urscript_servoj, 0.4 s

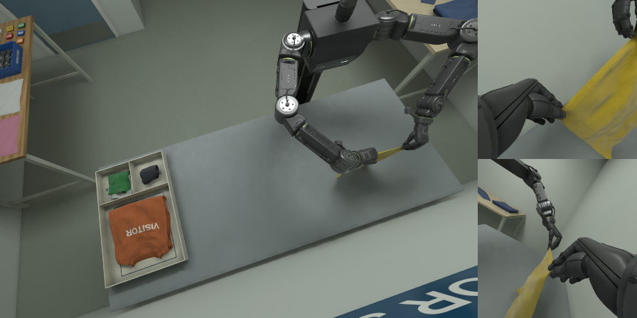R joints 84 27 -86 60 145 -66 -65, 585 -26 304, -18 42 -89, 8 91 41, 0, tips 11 35 105, 19 42 106, 3 44 108, -11 38 102, -23 40 92. L joints 106 57 -125 108 40 -22 86, 581 189 242, 19 -37 -91, -96 13 -25, 0, tips 12 -35 106, 18 -42 105, 4 -40 106, -11 -38 103, -24 -40 92. Torso joints 797. Base. Camera 805 -571 1187, -36 2 -93, 23 97 -7
servoj([1.4682, 0.4663, -1.4967, 1.0407, 2.5264, -1.1453, -1.1408]) # right
rq_move(255) # right
set_thumb([0.011, 0.035, 0.105]) # right
set_index([0.019, 0.042, 0.106]) # right
set_middle([0.003, 0.044, 0.108]) # right
set_ring([-0.011, 0.038, 0.102]) # right
set_little([-0.023, 0.040, 0.092]) # right
servoj([1.8424, 1.0009, -2.1795, 1.8884, 0.6945, -0.3858, 1.4982]) # left
rq_move(255) # left
set_thumb([0.012, -0.035, 0.106]) # left
set_index([0.018, -0.042, 0.105]) # left
set_middle([0.004, -0.040, 0.106]) # left
set_ring([-0.011, -0.038, 0.103]) # left
set_little([-0.024, -0.040, 0.092]) # left
set_torso([0.797])
set_base([0.000, 0.000, 0.0000])

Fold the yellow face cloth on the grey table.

servoj([1.4153, 0.4398, -1.4374, 0.9672, 2.4641, -1.0927, -1.1525]) # right
set_thumb([0.014, 0.053, 0.100]) # right
set_index([0.017, 0.034, 0.102]) # right
set_middle([0.004, 0.036, 0.104]) # right
servoj([1.9735, 0.9249, -2.1921, 1.9372, 0.7243, -0.6776, 1.4581]) # left
rq_move(254) # left
set_thumb([0.014, -0.051, 0.100]) # left
set_index([0.017, -0.033, 0.102]) # left
set_middle([0.004, -0.034, 0.103]) # left
